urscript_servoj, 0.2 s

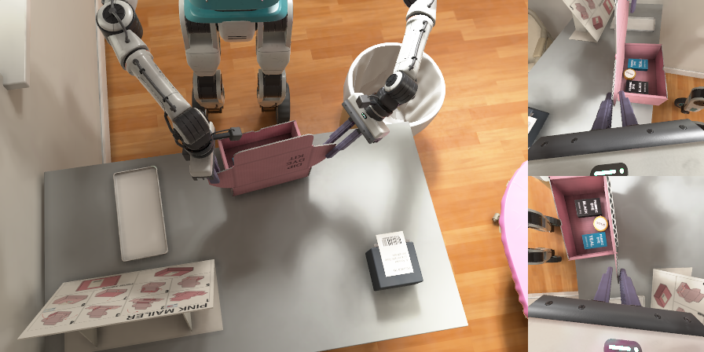R joints 87 6 -87 42 89 -83 -52, 631 -63 951, 7 11 -99, 100 -4 6, 17. L joints 49 57 -52 87 99 -61 -47, 557 244 918, 30 -59 -75, -88 -47 2, 16. Torso joints 399. Base. Camera 1039 26 2083, -33 3 -94, 4 100 2
servoj([1.5257, 0.1031, -1.5244, 0.7404, 1.5564, -1.4484, -0.9002]) # right
rq_move(220) # right
servoj([0.8573, 0.9994, -0.9048, 1.5164, 1.7316, -1.0573, -0.8170]) # left
rq_move(223) # left
set_torso([0.399])
set_base([0.000, 0.000, 0.0000])

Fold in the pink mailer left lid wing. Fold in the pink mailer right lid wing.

servoj([1.5231, 0.1020, -1.5253, 0.7388, 1.5556, -1.4459, -0.9007]) # right
rq_move(255) # right
servoj([0.8718, 1.0030, -0.9322, 1.5087, 1.7479, -1.0469, -0.8319]) # left
rq_move(255) # left
set_torso([0.400])
set_base([0.000, 0.000, 0.0002])
